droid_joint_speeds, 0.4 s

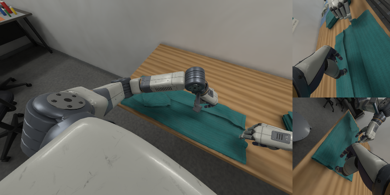R joints 45 60 -50 108 98 -67 -70, 481 -219 69, 23 4 -97, -17 99 0, 22, tips 15 21 125, 15 72 125, 7 44 74, -10 41 66, -21 39 60. L joints 47 25 -54 111 43 -77 -1, 517 11 76, 18 11 -98, -48 88 1, 21, tips 15 -21 124, 16 -72 125, 6 -44 74, -10 -40 66, -21 -39 59. Torso joints 659. Base. Head 39 54. Camera 107 46 561, 46 37 -81, 63 -78 0

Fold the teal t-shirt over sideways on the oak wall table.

[-0.08, 0.10, 0.03, 0.13, 0.02, 0.07, -0.01, 0.78, 0.000, 0.000, 0.000, 0.000, 0.000, 0.000, 0.000, 0.000, 0.000, 0.000, 0.000, 0.000, 0.000, 0.000, 0.000, 0.21, -0.42, -0.08, -0.58, 0.07, 0.10, -0.20, 0.77, 0.000, 0.000, 0.000, 0.000, 0.000, 0.000, 0.000, 0.000, 0.000, 0.000, 0.000, 0.000, 0.000, 0.000, 0.000, 0.000, 0.000, 0.000, 0.000, 0.00, 0.00]
